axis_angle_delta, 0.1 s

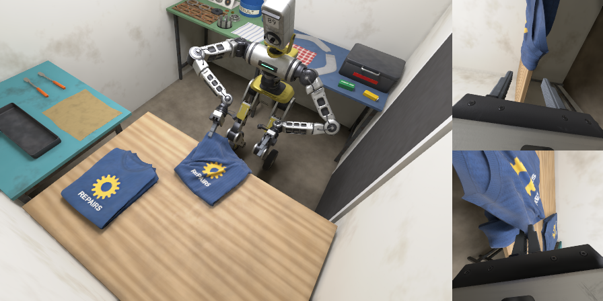R 569 -51 871, 87 14 -47, 46 8 88, 5. L 447 196 801, 100 0 -8, -8 0 -100, 60. Base. Camera 1250 404 1841, -53 -28 -80, -55 83 8

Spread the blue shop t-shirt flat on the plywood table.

right position: 0.1 -0.5 1.0; rotation: -0.06 0.99 0.14 3.7; gripper: 0.6
left position: 0.0 0.0 0.0; rotation: -0.74 0.66 0.10 0.1
base: 0.0 0.0 0.0
